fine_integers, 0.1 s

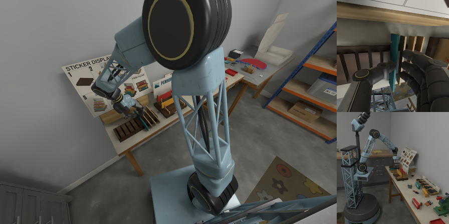R 553 258 935, 12 -31 -94, 36 -87 34, 14, tips 0 -6 173, 30 30 179, 0 30 178, -30 30 178. Base. Camera 16 182 1509, 65 -18 -74, -27 -96 0
55310,25835,93485,27518,5404,897,1353,0,-637,17283,3034,3007,17853,0,3046,17848,-3034,2993,17846,0,0,0

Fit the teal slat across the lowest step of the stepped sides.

55180,25738,92968,27520,5423,904,1334,0,-669,17273,3034,3022,17849,0,2999,17837,-3034,3003,17841,-2,0,2
